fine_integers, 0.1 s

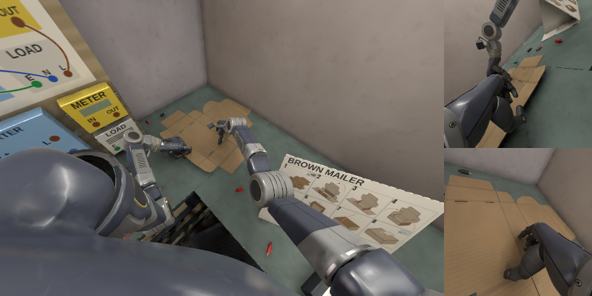R 588 230 16, -10 22 -97, 88 48 2, 55, tips 16 -2 124, 16 93 126, 6 44 73, -10 41 65, -21 40 58. L 393 331 40, 19 -24 -95, -57 76 -31, 10, tips 18 -29 106, 18 -64 107, 6 -43 74, -10 -41 66, -21 -39 60. Base. Head 20 55. Camera 97 25 664, 53 20 -82, 35 -94 0
58791,22967,1581,-14939,-25203,-2072,5542,1606,-208,12410,1565,9298,12600,605,4369,7304,-1005,4067,6456,-2093,3956,5831,39309,33123,3975,-9495,28547,-4474,957,1783,-2933,10629,1804,-6440,10735,627,-4340,7425,-992,-4054,6590,-2131,-3913,5955,0,0,0,3569,9681

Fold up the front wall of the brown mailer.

58158,22770,-44,-14908,-25193,-1807,5493,1503,-89,12434,1468,9387,12580,608,4372,7228,-1008,4062,6462,-2123,3970,5752,39209,33091,3510,-9103,28721,-4602,974,1770,-2911,10640,1808,-6465,10754,625,-4347,7416,-995,-4058,6600,-2129,-3874,5958,23,-8,-5,3565,9680
